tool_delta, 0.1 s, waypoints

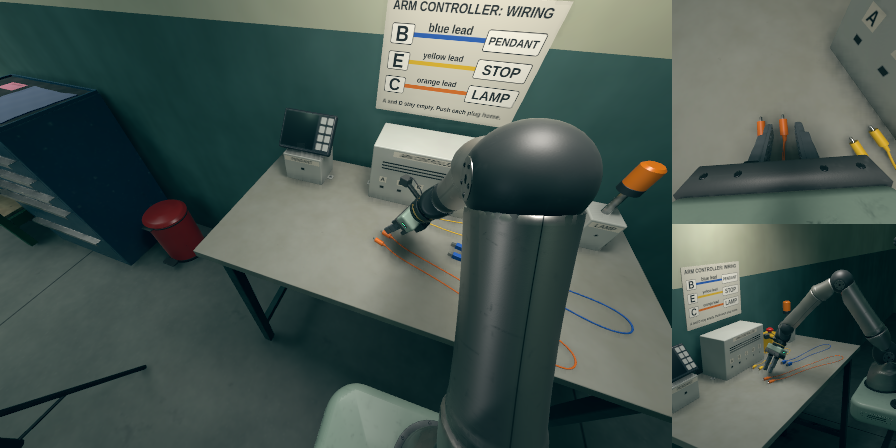R 170 575 518, -39 85 35, 68 0 73, 30. Base. Camera 630, 0 74 68, 100 0 0

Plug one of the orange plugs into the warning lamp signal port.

R491499526499500501500 B500500500
